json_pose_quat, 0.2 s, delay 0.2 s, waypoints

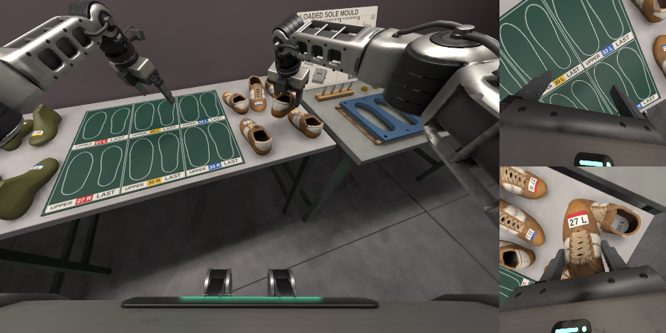R 650 -131 128, 29 -20 -94, -57 -82 0, 65. L 634 306 153, 26 -13 -96, -43 -90 0, 110. Base. Head 0 53. Camera 114 0 447, 61 0 -80, 0 -100 0
{"right": {"position": [0.650, -0.131, 0.128], "rotation": [0.053, 0.939, -0.295, 0.169], "gripper": 0.065}, "left": {"position": [0.634, 0.306, 0.153], "rotation": [0.033, 0.964, -0.220, 0.144], "gripper": 0.110}, "base": [0.000, 0.000, 0.000], "head": [0.001, 0.919]}

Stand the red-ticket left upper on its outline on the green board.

{"right": {"rotation": [0.053, 0.939, -0.293, 0.169], "gripper": 0.062}, "left": {"position": [0.633, 0.306, 0.153], "rotation": [0.035, 0.964, -0.221, 0.140]}, "base": [0.000, 0.000, 0.007]}
